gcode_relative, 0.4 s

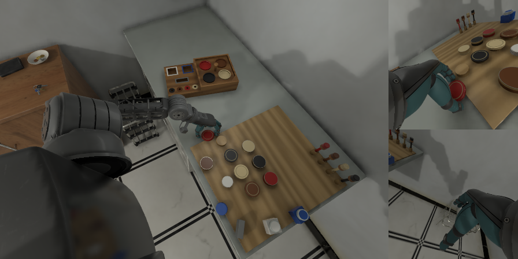R 368 -465 928, 0 0 -100, 100 0 0, 96, tips 15 -12 123, 21 106 124, 4 106 125, -13 107 122. L 339 351 782, 3 -19 -98, -100 8 -4, 68, tips 15 -6 125, 24 -89 126, 7 -89 125, -10 -41 66. Base. Head 72 64. Camera 179 59 1500, 14 42 -90, 95 -31 0

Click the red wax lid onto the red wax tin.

T2 G91 G1 X0.5 Y-0.7 Z-3.9 A0.0 B0.0 C0.0 S69.2
T2 M100 (ring) 0.0 0.0 1.1
